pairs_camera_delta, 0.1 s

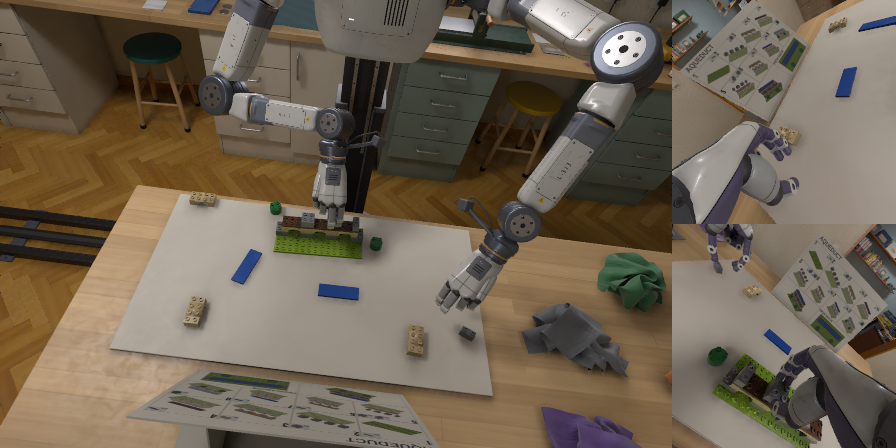R -5 -20 987, -10 63 77, -1 78 -63, 26, tips 15 26 124, 23 67 125, 7 66 125, -10 42 56, -22 41 51. L 250 160 882, -9 62 78, 70 -52 50, 32, tips 15 -23 125, 24 -70 126, 6 -70 125, -10 -40 66, -21 -39 59. Base. Camera 851, 9 -62 -78

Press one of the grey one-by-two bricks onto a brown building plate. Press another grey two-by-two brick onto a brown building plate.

R: position x=+0 y=+0 z=+0 rotation rx=+0.0 ry=+0.0 rz=-0.1 grip=-15 thumb thumb_x=+3 thumb_y=+29 thumb_z=-10 index index_x=-2 index_y=-14 index_z=-4 middle middle_x=-1 middle_y=-15 middle_z=-6 ring ring_x=+0 ring_y=+0 ring_z=+0 little little_x=+0 little_y=+0 little_z=+0 | L: position x=+35 y=+37 z=-14 rotation rx=+0.2 ry=-4.9 rz=-6.6 grip=+1 thumb thumb_x=+0 thumb_y=+0 thumb_z=+0 index index_x=+0 index_y=+0 index_z=+0 middle middle_x=+0 middle_y=+0 middle_z=+0 ring ring_x=+0 ring_y=+0 ring_z=+0 little little_x=+0 little_y=+0 little_z=+0 | base forward=+0 left=+0 turn_left=+0.0
